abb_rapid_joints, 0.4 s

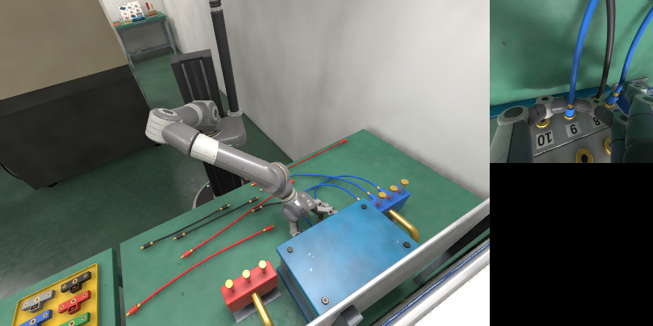R joints 22 62 68 97 -80 39 -50, 674 343 50, 31 46 -84, -37 87 34, 7, tips 0 -17 158, 30 99 174, 0 13 160, -30 96 176. Torso joints 682. Base. Camera 1047 119 811, -72 3 -70, 16 98 -12
MoveAbsJ [22.2,61.6,67.5,97.4,-79.5,39.3,-49.7], vmax, fine, tool0;
g_MoveTo 7.0;
Set_thumb [0.0,-17.4,157.8];
Set_index [30.3,98.8,174.5];
Set_middle [0.0,12.9,159.7];
Set_ring [-30.3,95.7,176.1];
Set_torso [681.6];
Set_base [0.0,0.0,0.0];

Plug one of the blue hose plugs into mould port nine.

MoveAbsJ [21.5,62.9,67.8,95.0,-78.7,40.0,-52.4], vmax, fine, tool0;
g_MoveTo 0.0;
Set_thumb [0.0,0.6,146.8];
Set_index [30.3,95.1,176.5];
Set_middle [0.0,-15.1,140.6];
Set_ring [-30.3,94.7,176.1];
Set_base [-0.1,0.0,0.0];
